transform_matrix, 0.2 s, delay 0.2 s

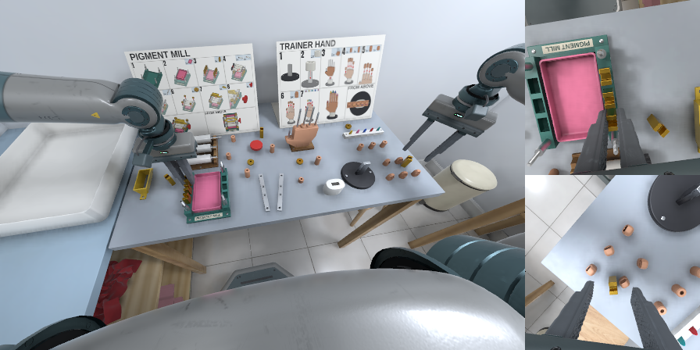R 414 -588 75, 0 0 -100, 83 55 0, 56. L 461 156 49, 0 0 -100, 2 100 0, 14. Camera 125 -15 500, 56 -11 -82, -19 -98 0
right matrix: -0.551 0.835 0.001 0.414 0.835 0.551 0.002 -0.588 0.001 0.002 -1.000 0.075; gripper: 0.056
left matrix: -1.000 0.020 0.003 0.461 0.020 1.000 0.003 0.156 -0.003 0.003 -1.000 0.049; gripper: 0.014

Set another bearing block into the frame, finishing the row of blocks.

right matrix: -0.608 0.794 0.000 0.415 0.794 0.608 0.003 -0.589 0.003 0.002 -1.000 0.067; gripper: 0.032
left matrix: -1.000 0.019 0.004 0.461 0.019 1.000 0.002 0.156 -0.004 0.002 -1.000 0.046; gripper: 0.029
